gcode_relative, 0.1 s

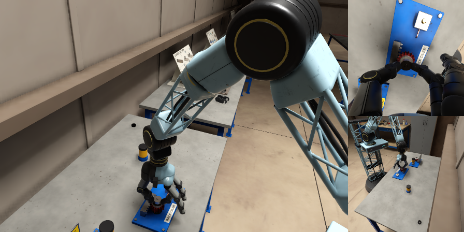R 645 105 77, -1 0 -100, -78 -63 1, 21, tips 0 -23 175, 30 95 176, 0 21 177, -30 95 176. Base. Camera 189 527 773, 60 -63 -49, -70 -71 6

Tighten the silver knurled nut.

G91 G1 X-0.1 Y0.6 Z0.9 A-0.3 B-0.2 C-1.7 S5.9
